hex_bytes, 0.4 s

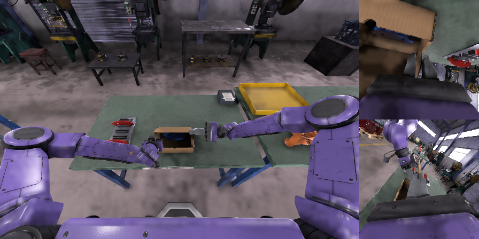R 60 497 338, -100 0 -1, -1 -68 73, 2. L -133 599 354, -1 66 75, -100 4 -5, 20. Base. Head 0 50. Camera 708, 0 77 64, 100 0 0

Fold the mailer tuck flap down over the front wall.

800800800800800800FF48B786E6877F8859831C1F800800800800800
